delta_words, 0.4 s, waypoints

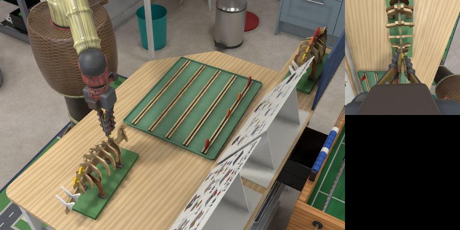R -254 970 918, 0 100 1, -90 0 44, 5. Base. Camera 1171, -2 71 71, 100 3 0

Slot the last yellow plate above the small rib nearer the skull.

R right 2 away 1 close 5 B500500500
